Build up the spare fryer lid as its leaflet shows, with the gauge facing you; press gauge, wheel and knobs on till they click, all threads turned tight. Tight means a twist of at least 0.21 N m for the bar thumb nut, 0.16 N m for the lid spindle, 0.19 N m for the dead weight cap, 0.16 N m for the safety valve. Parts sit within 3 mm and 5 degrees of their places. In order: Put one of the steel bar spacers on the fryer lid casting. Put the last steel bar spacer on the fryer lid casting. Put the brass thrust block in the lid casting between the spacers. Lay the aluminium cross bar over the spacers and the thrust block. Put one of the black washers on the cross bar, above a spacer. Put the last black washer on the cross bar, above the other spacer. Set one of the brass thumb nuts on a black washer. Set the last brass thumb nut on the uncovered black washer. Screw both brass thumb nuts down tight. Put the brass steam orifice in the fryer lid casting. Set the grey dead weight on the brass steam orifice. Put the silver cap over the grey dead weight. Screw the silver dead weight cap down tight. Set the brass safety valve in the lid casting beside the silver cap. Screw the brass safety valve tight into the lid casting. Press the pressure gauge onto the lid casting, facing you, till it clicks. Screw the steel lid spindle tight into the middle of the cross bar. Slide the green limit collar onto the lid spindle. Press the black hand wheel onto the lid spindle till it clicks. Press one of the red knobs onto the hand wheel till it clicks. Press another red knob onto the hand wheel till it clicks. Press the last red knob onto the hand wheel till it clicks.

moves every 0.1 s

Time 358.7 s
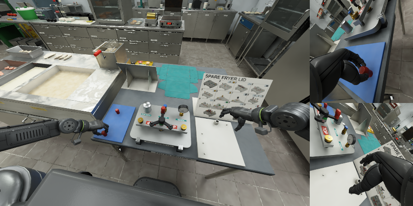C549 R591610311500600500457500590070t513498605i520580606m505581605r492533556l482533550e632554223 L424649314500600500421500439018t513476604i521446605m505444605r492466552l482467548e376558252

Lr500500498
L500497499r500500498l500500498
L503485499
L509471500t502473489r500500498l500500498
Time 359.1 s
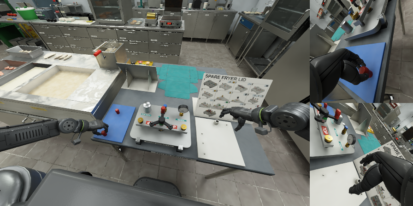C549 R591610311500600500457500590070t513498605i520580606m505581605r492533556l482533550e632554223 L425647314500600500421500439018t514476604i519446606m504446605r492466550l482467545e375558251

L524463500
L539463501
L551467501m501513494r499499498l500499499
L557470502
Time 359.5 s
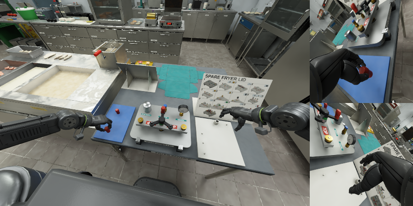C549 R591610311500600500457500590070t513498605i520580606m505581605r492533556l482533550e632554223 L436635315500600500421500439018t514476604i519446606m504446605r492466548l482466544e375557251

L560471502
L560471501
L560471501
L560471501
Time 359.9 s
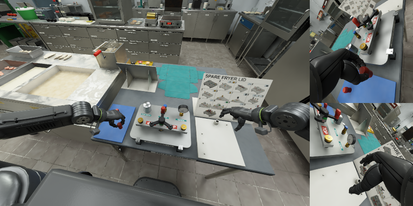C549 R591610311500600500457500590070t513498605i520580606m505581605r492533556l482533550e632554223 L456625316500600500421499439018t514476604i520446606m505445605r491465547l482465543e378557264

L560471501
L560471500
L559471499
L559471497e540489556
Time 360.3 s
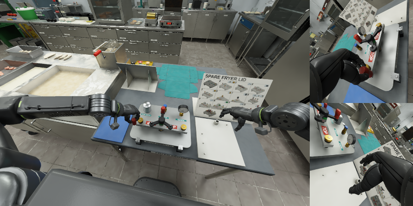C549 R591610311500600500457500590070t513498605i520580606m505581605r492533556l482533550e632554223 L477615316500600500421499439018t514476604i520446606m505445605r491465547l482465543e388556283

L559471495t501473488r500499499l500499499e546486553
L559470493
L559470492
L558471491
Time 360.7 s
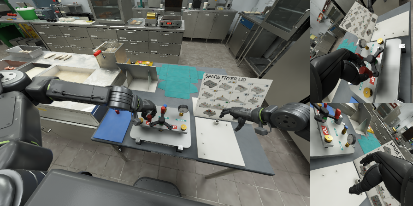C549 R591610310500600500457500590070t513498605i520580606m505581605r492533556l482533550e632554223 L498605315500600500421499439018t513476604i520446606m505445605r491464547l482464543e404551301

L558472491e561482534
L556477490e561483528
L547495491
L534515493
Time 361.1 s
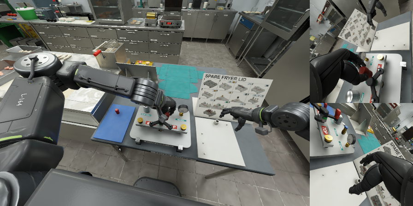C549 R591610310500600500457500590070t513498605i520580606m505581605r492533556l482533550e632554223 L518598312499600500421499438018t512476604i520446606m505445605r491464547l482464543e425545312

L518530496
L506534499
L499525499
L498513499
